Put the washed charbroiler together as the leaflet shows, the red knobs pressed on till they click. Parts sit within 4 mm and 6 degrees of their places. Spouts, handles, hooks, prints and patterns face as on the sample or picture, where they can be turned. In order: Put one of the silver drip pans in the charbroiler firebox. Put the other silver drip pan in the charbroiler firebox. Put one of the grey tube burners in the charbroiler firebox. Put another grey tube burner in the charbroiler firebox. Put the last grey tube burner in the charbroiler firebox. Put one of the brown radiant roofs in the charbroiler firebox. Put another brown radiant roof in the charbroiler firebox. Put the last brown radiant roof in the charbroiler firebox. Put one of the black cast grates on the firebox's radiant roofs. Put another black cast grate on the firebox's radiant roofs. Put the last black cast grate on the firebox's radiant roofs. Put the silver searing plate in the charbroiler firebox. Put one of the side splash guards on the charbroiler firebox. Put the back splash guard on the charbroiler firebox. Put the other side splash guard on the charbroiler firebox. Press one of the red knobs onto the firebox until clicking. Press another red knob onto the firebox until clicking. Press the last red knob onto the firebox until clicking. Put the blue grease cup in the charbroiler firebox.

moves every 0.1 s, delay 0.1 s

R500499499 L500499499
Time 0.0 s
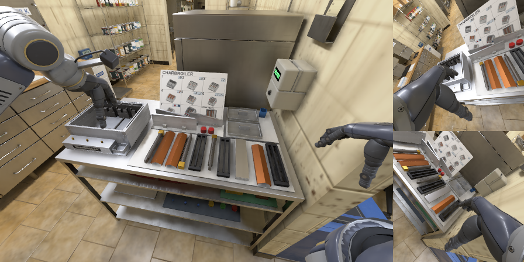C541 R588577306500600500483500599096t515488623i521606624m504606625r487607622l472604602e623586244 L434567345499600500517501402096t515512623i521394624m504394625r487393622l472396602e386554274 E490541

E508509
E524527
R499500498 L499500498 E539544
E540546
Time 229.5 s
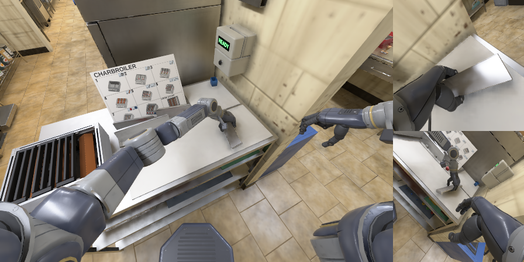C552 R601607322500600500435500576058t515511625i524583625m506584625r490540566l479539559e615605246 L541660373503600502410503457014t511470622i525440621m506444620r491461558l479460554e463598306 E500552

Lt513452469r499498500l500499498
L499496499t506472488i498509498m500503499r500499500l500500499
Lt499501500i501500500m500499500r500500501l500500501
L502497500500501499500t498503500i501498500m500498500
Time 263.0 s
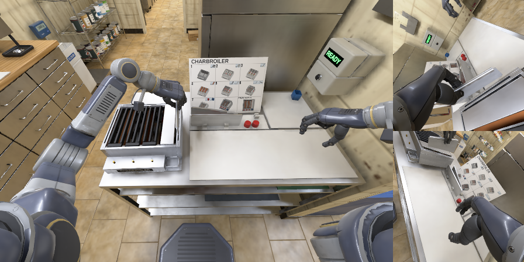C552 R601607322500600500435500576058t515511625i524583625m506584625r490540566l479539559e616604246 L481610364507595531401509494000t515460624i524449626m507448624r490457556l478458551e409597296 E500552

L499504498
L499504499
L499503499
L499504498500499500500
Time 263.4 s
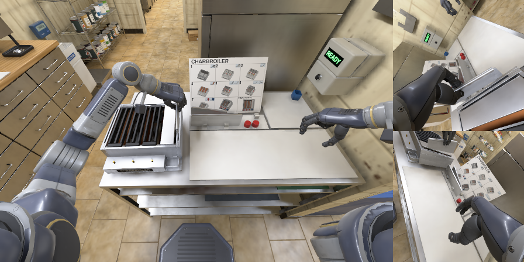C552 R601607322500600500435500576058t515511625i524583625m506584625r490540566l479539559e616604246 L481613364506595531401508493000t515460624i524449626m507448624r490457556l478458551e409598295 E500552

L499504498500499501500
L500504498
L500504498
L499504498
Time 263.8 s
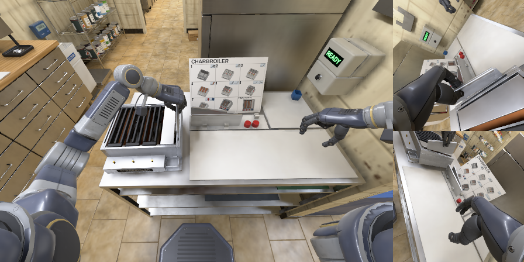C552 R601607322500600500435500576058t515511625i524583625m506584625r490540566l479539559e616604246 L481615364505595531401507492000t515460624i524449626m507448624r490457556l478458551e409599295 E500552

L498503499
L497501499
L495500498
L494500498
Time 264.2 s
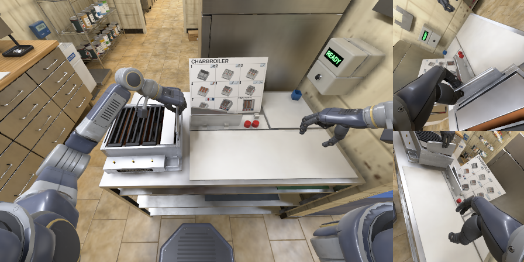C552 R601607322500600500435500576058t515511625i524583625m506584625r490540566l479539559e616604246 L481618364505595531401507492000t515460624i524449626m507448624r490457556l478458551e409601294 E500552

L495500497
L498501496
L501502496499500500500
L501502496
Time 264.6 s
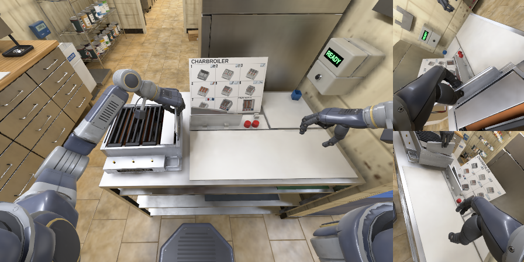C552 R601607322500600500435500576058t515511625i524583625m506584625r490540566l479539559e616604246 L479618363505595531401508492000t515460624i524449626m507448624r490457556l478458551e408602292 E500552

L500503498498500500500
L500504499
L500504499498500500500
L499504499498500500500
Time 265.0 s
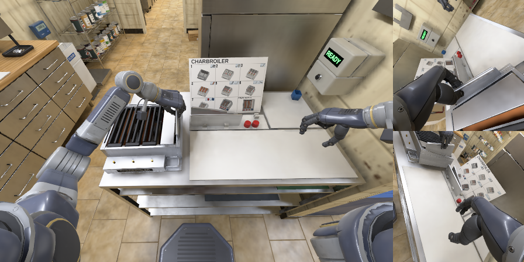C552 R601607322500600500435500576058t515511625i524583625m506584625r490540566l479539559e615604246 L480620363505596529401508492000t515460624i524449626m507448624r490457556l478458551e409602293 E500552

L499503500498500500500t510451465i491528483
L499503500497500500500
L499503500497500500500
L499504501497500500500e501496504
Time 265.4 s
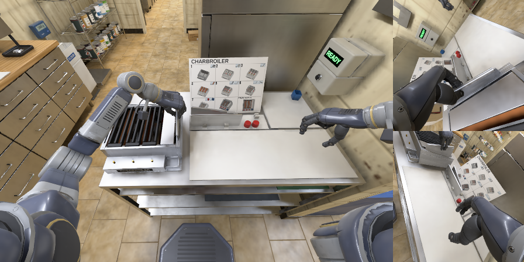C552 R601607322500600500435500576058t515511625i524583625m506584625r490540566l479539559e615604246 L480623364505597525401507492000t515460624i524449626m507448624r490457556l478458551e410602293 E500552

L499504501497500500500e501496504
L498503501497500500500e502497503
L498502500
L499500500
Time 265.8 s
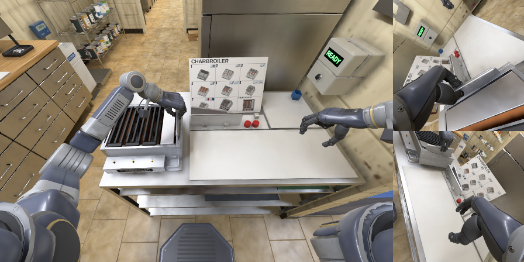C552 R601607322500600500435500576058t515511625i524583625m506584625r490540566l479539559e616604246 L480625364505598521401507491000t515460624i524449626m507448624r490457556l478458551e411601295 E500552

L499499499
hold
Lt510452467i491527484m498519488
L499499499t504474488i496514494m499509495
Lt500501500i499500500m501500500
Lt500501500i499498500m500499500
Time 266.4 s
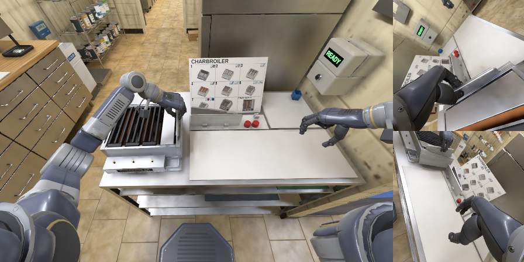C552 R601607322500600500435500576058t515511625i524583625m506584625r490540566l479539559e615605246 L480626365505598520401507491000t515460624i525449626m506448624r490457556l478458551e411601295 E500552

Lt499502500i499498500m500497500
Lt500502499i500497499m500496499
Lt500507499i500490499m500491500r500502502l500501502
Lt500510500i500487500m500489501r500502504l501502503
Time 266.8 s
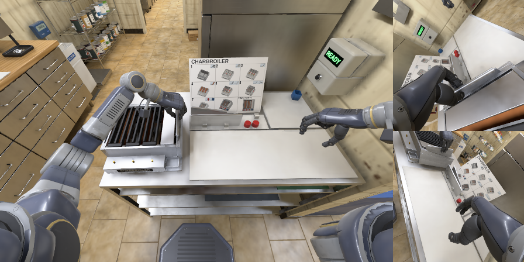C552 R601607322500600500435500576058t515511625i524583625m506584625r490540566l479539559e616605246 L480625365505598521401507491003t515464624i524446626m507445624r490457556l478458551e411601295 E500552

Li499490500r500502507l501502505
Lt500504500l500501503
Lt500501500m499499500r500500502l500500502
Lr500500502l500500502
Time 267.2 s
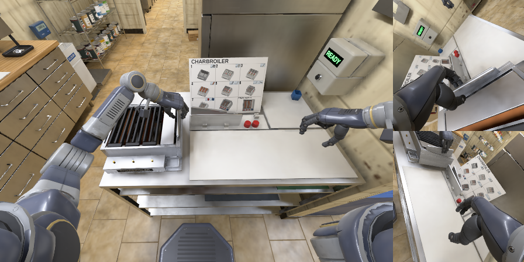C552 R601607322500600500435500576058t515511625i524583625m506584625r490540566l479539559e615605246 L480626365505598520401507491024t515473624i524434625m507434625r490459562l478461556e411601295 E500552

Lr500500502
hold
Lr500500502l501500502
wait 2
L499495498t500502500i500498500m500498500
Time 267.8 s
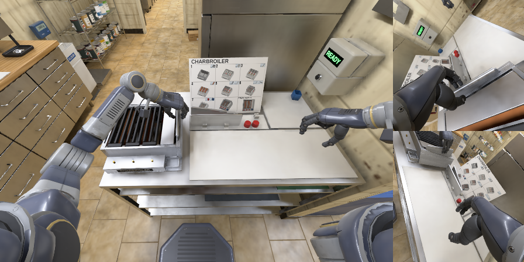C552 R601607322500600500435500576058t515511625i524583625m506584625r490540566l479539559e615605246 L480626365505598520401507491024t515473624i523434625m506434625r490459566l479461559e411601295 E500552

L499489498
L500477499500499500500t500501500
L503468501500497500500
L509470503499492499500
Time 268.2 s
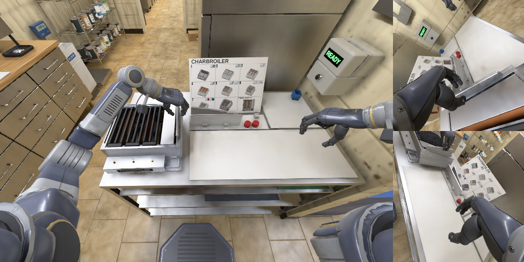C552 R601607322500600500435500576058t515511625i524583625m506584625r490540566l479539559e616605246 L480619365505598520401507490028t515475624i523432625m506432625r490459566l479461559e411599296 E500552

L516477505498485499500
L524487508497478498500e508490511
L530495509497473498500
L532499510497470497500
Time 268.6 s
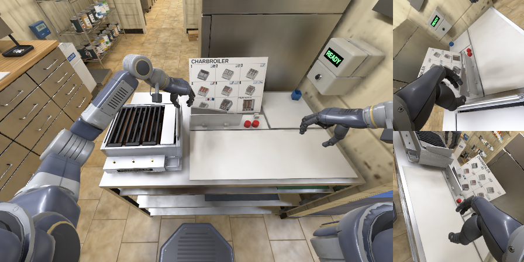C552 R601607322500600500435500576058t515511625i524583625m506584625r490540566l479539559e616604246 L489610368502598518407508464028t515475624i523432625m506432625r490459566l479461559e413593301 E500552

L533499511498469496500
L533500511498469496500
L532502511498469496500
L532508511499469496500
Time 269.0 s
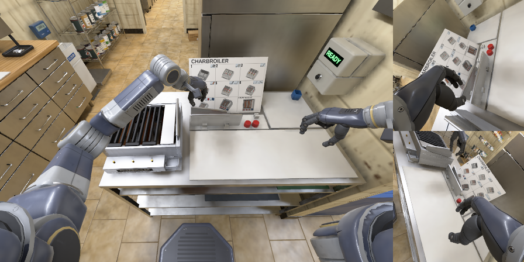C552 R601607322500600500435500576058t515511625i524583625m506584625r490540566l479539559e616604246 L504610373500599514433510426028t515475624i523432625m506432625r490459566l479461559e423591307 E500552

L532516510500469496500
L532528510500469496500e543502506
L531538509500470496500
L526539508501474497500
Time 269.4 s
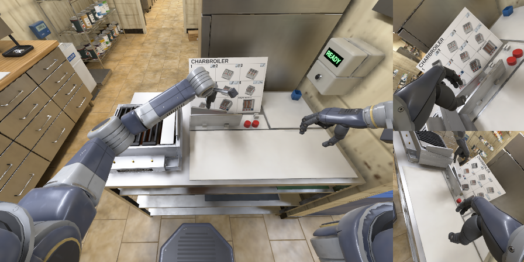C552 R601607322500600500435500576058t515511625i524583625m506584625r490540566l479539559e615605246 L518620378500599513474512404028t515475624i523432625m506432625r490459566l479461559e440591311 E500552

L520535506501480498500
L511523503501487498500
L504511501501493499500
L500504499
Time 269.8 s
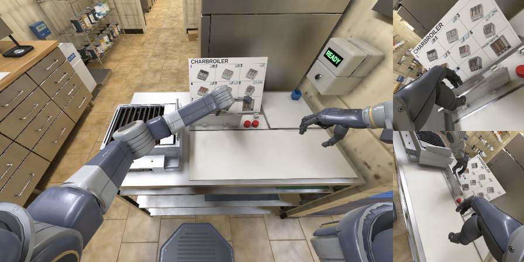C552 R601607322500600500435500576058t515511625i524583625m506584625r490540566l479539559e615605246 L526632381500599514500514401028t515475624i523432625m506432625r490459566l479461559e455594310 E500552

hold
hold
hold
hold
L500503500500500499500
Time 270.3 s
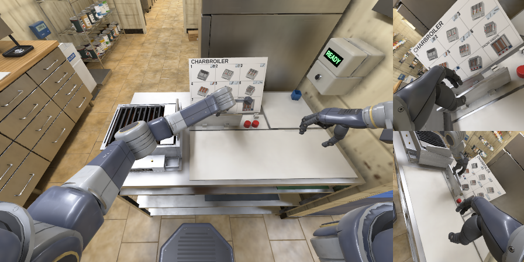C552 R601607322500600500435500576058t515511625i524583625m506584625r490540566l479539559e615605246 L527633381500599514501514401028t515475624i523432625m506432625r490459566l479461559e457594310 E500552

L501506500
L501510500
L500513500
L500515499
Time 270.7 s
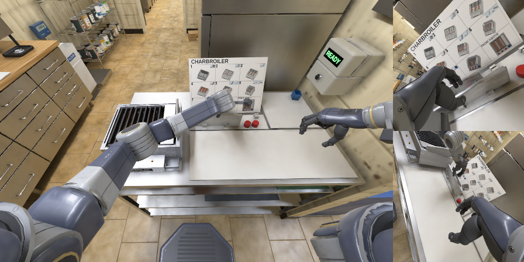C552 R601607322500600500435500576058t515511625i524583625m506584625r490540566l479539559e615605246 L527637382500599514501514401028t515475624i523432625m506432625r490459566l479461559e458595309 E500552

L500516498
L499514499
L498509499
L498504499
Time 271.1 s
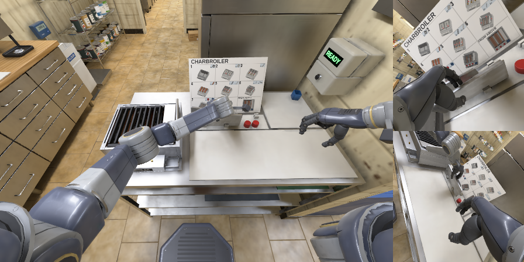C552 R601607322500600500435500576058t515511625i524583625m506584625r490540566l479539559e615605246 L528643382500599514501514401028t515475624i523432625m506432625r490459566l479461559e458597308 E500552

hold
L499499499
hold
Lt500496500i500503500m500504500
Lt500495500i500504500m500505500
Li500504500m500505500
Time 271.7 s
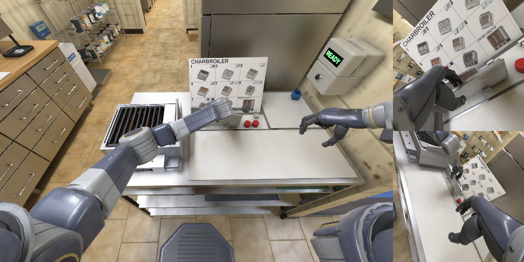C552 R601607322500600500435500576058t515511625i524583625m506584625r490540566l479539559e615605246 L528644382500599514501514401026t515474624i523433625m506433625r490459566l479461559e459598308 E500552

Lt500496500i500504500m500505500
Lt500497500i500504500m500505500
Lt500497500i500504500m500505500
Lt500497500i500504500m500505500
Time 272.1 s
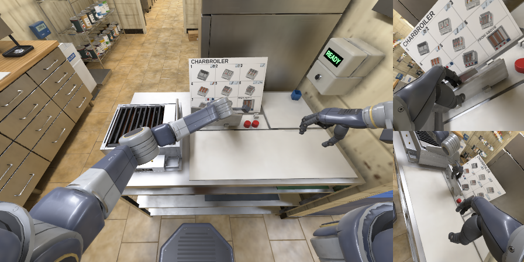C552 R601607322500600500435500576058t515511625i524583625m506584625r490540566l479539559e615605246 L528644382500599514501514401014t515468624i523438625m506440625r490459566l479461559e459598308 E500552

Lt500496500i500504500m500505500
Lt500496500i500504500m500505500
Lt500496500i500505500m500505500
Lt500496500i500505500m500501499
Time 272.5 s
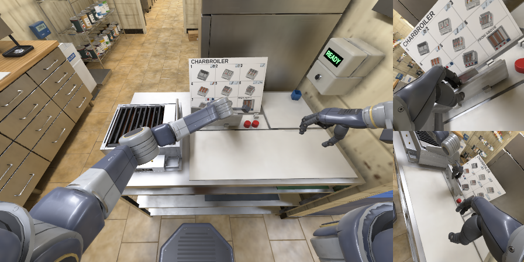C552 R601607322500600500435500576058t515511625i524583625m506584625r490540566l479539559e615605246 L528644382500599514501514401005t515464624i523443625m506445626r490459566l479461559e459598308 E500552

Lt500496500i500505500
Lt500496500i500500499
Lt502482493i498510496m499511495r500500499l500500499
Lt505464479i495519490m498520489r500500497l500500497
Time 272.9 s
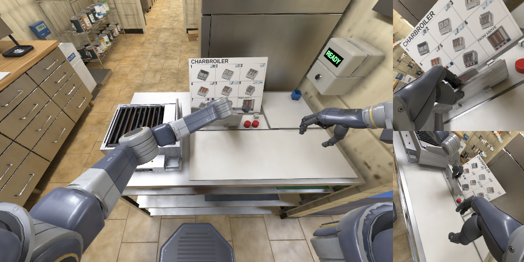C552 R601607322500600500435500576058t515511625i524583625m506584625r490540566l479539559e615605246 L528644382500599514501514401001t515461625i524446626m506446625r490459566l479461559e459598307 E500552

Lt508453466i493527485m498526483
Li493525486r500500497l501499497
Lr500500497
L499495499m497525483l501499498
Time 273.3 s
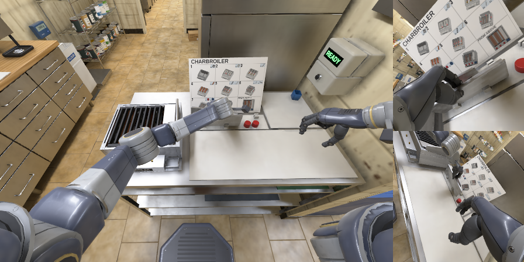C552 R601607322500600500435500576058t515511625i524583625m506584625r490540566l479539559e615605246 L528644382500599514501514401000t515458623i524447625m506447625r490459563l479460556e459598307 E500552

L499490498i493526485r500500497l500500498e500493504
L499475499
L499460499500500499500r500499497l500500498
L499445498
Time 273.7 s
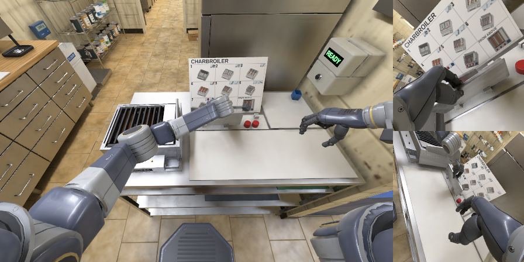C552 R601607322500600500435500576058t515511625i524583625m506584625r490540566l479539559e615605246 L527640381500599514501514401000t515459623i524447625m507447625r490460560l479460554e458596308 E500552

L499437498
L497434499i493525486r500499498l500499499e502469511
L492437500e499469510
L480442502500500501500e492474508
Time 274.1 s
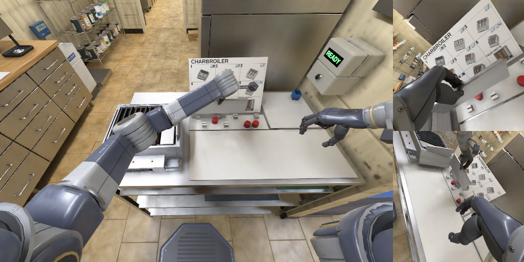C552 R601607322500600500435500576058t515511625i524583625m506584625r490540566l479539559e615605246 L527615381501599514501514401000t515459623i524447625m507447625r490458557l478459552e457586313 E500552

L467450504e484479507
L453464506500499501500e471488504
L442479507500499502500e462496501
L438491508e459504497
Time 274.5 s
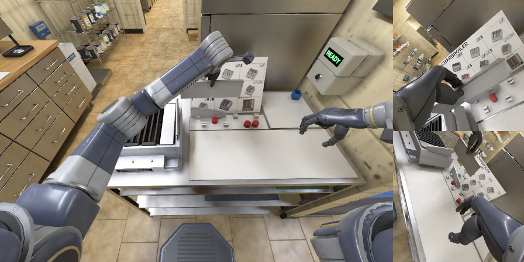C552 R600607322500600500435500576058t515511625i524583625m506584625r490540566l479539559e615604246 L514595384499599514502514401000t515458623i524447625m507447625r490458556l478459551e449577315 E500552

L438496508500500501500e460507494
L439498508500500502500e462506492
L439498508500499502500e464505490
L438499508500499502500e466506488
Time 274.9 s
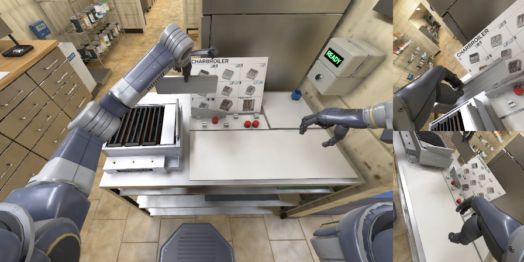C552 R601607322500600500435500576058t515511625i524583625m506584625r490540566l479539559e616605246 L487593388496599514502514401000t515458623i524447625m507447625r490458556l478459551e431580313 E500552

L438501508500499502500e468505487
L439509508500499502500e470509484
L440519508e473514482
L448526506500500501500e478516482
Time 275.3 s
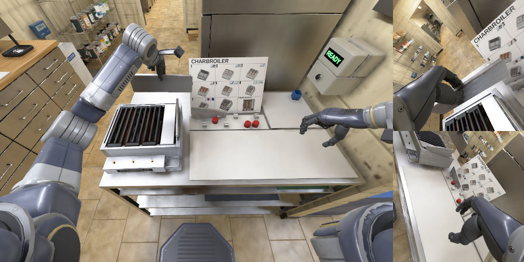C552 R601607322500600500435500576058t515511625i524583625m506584625r490540566l479539559e616604246 L460595392493599513503514401000t515458623i524447625m507447625r490458556l478459551e417583307 E500552

L459528504500500501500e484515484
L475520502
L488510500500499501500
hold
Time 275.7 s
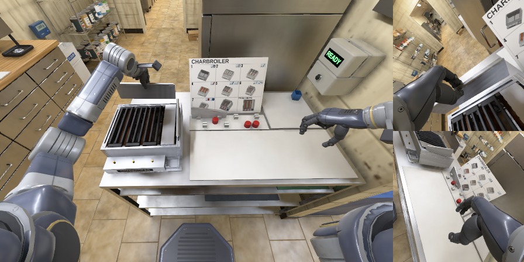C552 R601607322500600500435500576058t515511625i524583625m506584625r490540566l479539559e616605246 L442608395492599513503513401000t515458623i524447625m507447625r490458556l478459551e409590300 E500552

L501498498
hold
hold
hold
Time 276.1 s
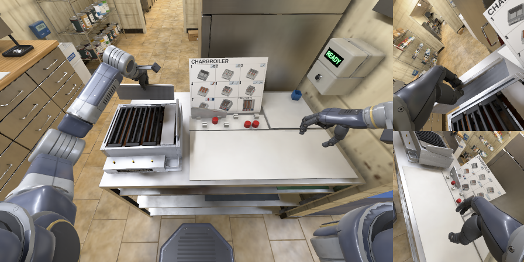C552 R601607322500600500435500576058t515511625i524583625m506584625r490540566l479539559e615605246 L441609395491599513503513401000t515458623i524447625m507447625r490458556l478459551e409591299 E500552

hold
L500499498500501501500
L501502498499502501500
L501503498499502501500
L500503498
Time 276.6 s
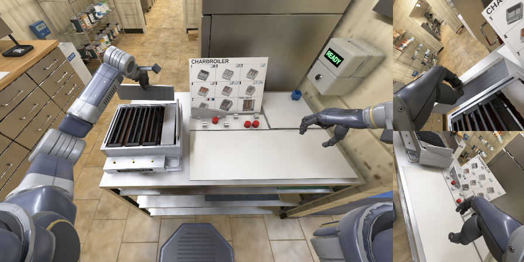C552 R601607322500600500435500576058t515511625i524583625m506584625r490540566l479539559e616605246 L441610395491599512502512401000t515458623i524447625m507447625r490458556l478459551e409591299 E500552

L499503498
L499503498
L500502498
L500502498
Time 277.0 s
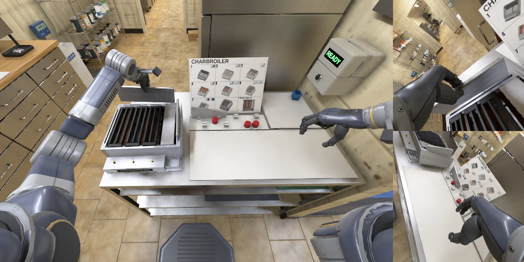C552 R601607322500600500435500576058t515511625i524583625m506584625r490540566l479539559e616605246 L441612395490599512501512401000t515458623i524447625m507447625r490458556l478459551e409592299 E500552

L500501496
L500499494
L500498494
L501499495
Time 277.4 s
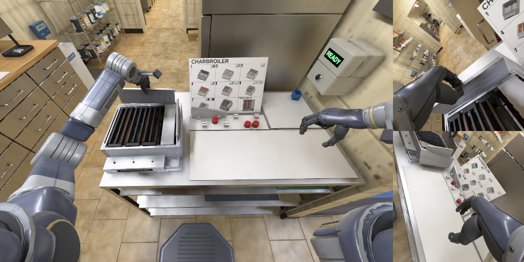C552 R601607322500600500435500576058t515511625i524583625m506584625r490540566l479539559e616605246 L441614394490599512501512401000t515458623i524447625m507447625r490458556l478459551e409594298 E500552

L502500497i493526485m497525484r499499499
L503501500500500499500
L503501501
L501502500500501499500
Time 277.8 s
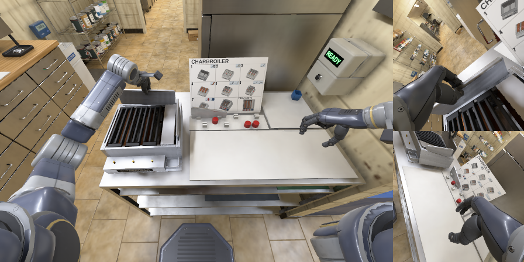C552 R601607322500600500435500576058t515511625i524583625m506584625r490540566l479539559e616605246 L442615394491599512501512401000t516458623i524447625m506448625r490457556l478459551e409594298 E500552

L499503499500501498500
L499503498
L499502498500500498500
L498502498501500498500
